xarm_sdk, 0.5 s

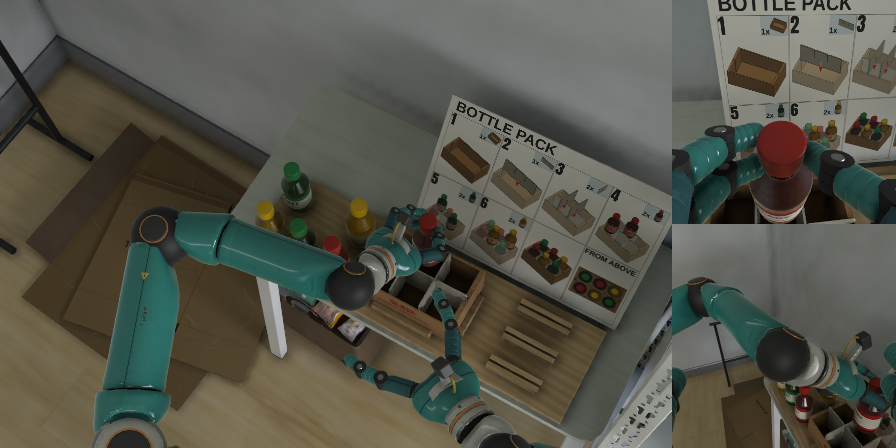R 385 -50 454, 47 85 -24, 88 -48 3, 126, tips 0 -75 146, 12 74 147, -12 74 147. L 629 18 252, 81 -16 -57, -20 -98 -1, 21, tips 0 19 144, 12 -20 146, -12 -19 145. Camera 2 -255 1768, 34 25 -91, 45 -89 -7
right.set_servo_cartesian([385.0, -49.5, 454.2, 173.0, -75.8, 68.0])
right.set_gripper_position(850)
right.move_thumb(0.0, -74.9, 145.6)
right.move_index(11.5, 73.6, 146.7)
right.move_middle(-11.5, 73.6, 146.7)
left.set_servo_cartesian([628.9, 18.1, 252.0, -179.2, -55.4, -12.1])
left.set_gripper_position(142)
left.move_thumb(0.0, 18.8, 143.9)
left.move_index(11.5, -20.1, 146.1)
left.move_middle(-11.5, -18.6, 145.3)

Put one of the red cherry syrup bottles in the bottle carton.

right.set_servo_cartesian([384.6, -49.2, 454.7, 172.9, -75.8, 68.2])
left.set_servo_cartesian([628.7, 16.1, 235.1, -179.4, -55.6, -12.0])
left.set_gripper_position(41)
left.move_thumb(0.0, -4.7, 133.1)
left.move_index(11.5, 1.4, 137.9)
left.move_middle(-11.5, 0.4, 137.3)
